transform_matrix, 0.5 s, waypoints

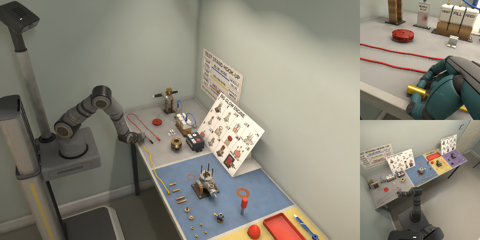R 435 77 0, 0 61 -79, 100 0 1, 2, tips 15 28 90, 16 47 91, 6 38 53. Base. Camera 68 -1290 1108, 35 75 -57, 91 -41 2
matrix: -0.007 1.000 0.003 0.435 0.789 0.004 0.615 0.077 0.615 0.007 -0.789 0.000; gripper: 0.002; thumb: 0.015 0.028 0.090; index: 0.016 0.047 0.091; middle: 0.006 0.038 0.053
base: 0.000 0.000 0.000

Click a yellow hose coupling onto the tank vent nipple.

matrix: -0.110 0.994 0.006 0.434 0.886 0.095 0.454 0.080 0.450 0.055 -0.891 0.064; gripper: 0.000; thumb: 0.017 0.047 0.079; index: 0.020 0.029 0.078; middle: 0.006 0.038 0.052
